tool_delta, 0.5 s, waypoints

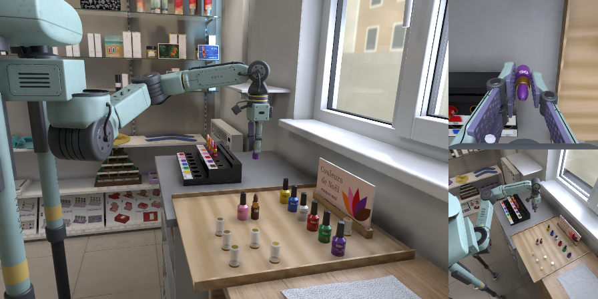R 112 268 1065, 1 100 0, 21 0 -98, 19. Base. Camera 402, 1 25 97, 100 -2 0

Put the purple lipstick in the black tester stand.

R411415495500499500495 B500500500
